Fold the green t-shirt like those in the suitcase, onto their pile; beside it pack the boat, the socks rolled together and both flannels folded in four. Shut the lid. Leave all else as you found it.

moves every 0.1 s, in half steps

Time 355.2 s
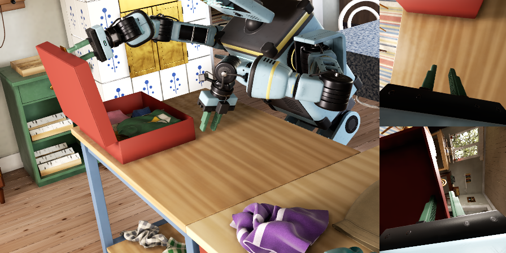C523 R385608680415521451482402489030e453613780 L488669650462591517584526548028e582639620

R484504490
hold
R498502498
hold
hold
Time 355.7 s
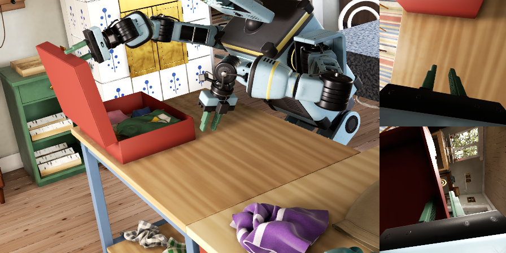C523 R383609679415521452482402489030e454613778 L488669650462591517584526548028e582639620

R500502500500500500496
hold
R498502500500500500496
R500500500500500500496
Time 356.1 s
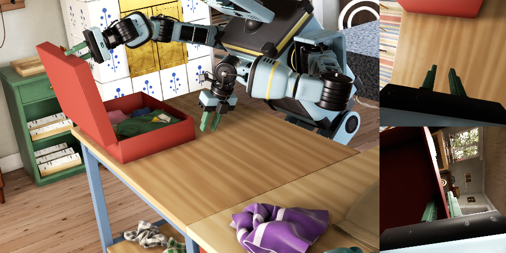C523 R383609680415521452482402489021e454613778 L488669650462591517584526548028e582639620

R500500500500500500496
R500500500500500500496
R500500500500500500496
R500500500500500500496
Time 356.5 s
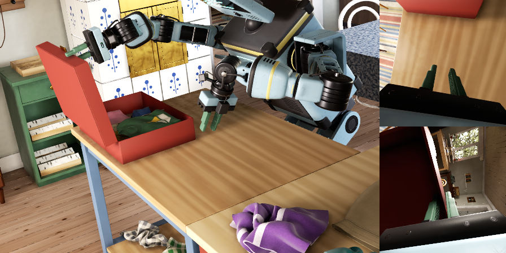C523 R383609679415521452482402489014e454613778 L488669650462591517584526548028e582639620

R500500500500500500496
R500500500500500500496
R500500500500500500497
R500500500500500500497
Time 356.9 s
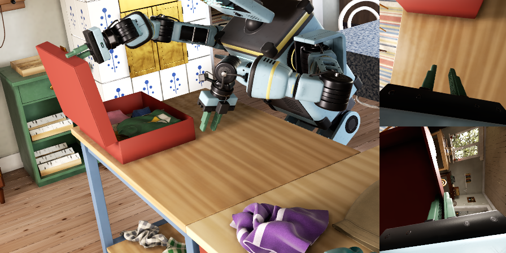C523 R383609679415521451482402490005e454613778 L488669650462591517584526548028e582639620

hold
R500502500500500500497
R504500502
R510498506498500502500
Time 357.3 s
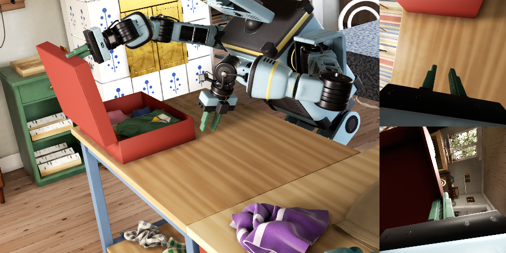C523 R383609680415519451483402491004e454613778 L488669650462591517584526548028e582639620

R516498510498500504505
R520496512498500504500
R520496512498500504500
R520496512496500506500
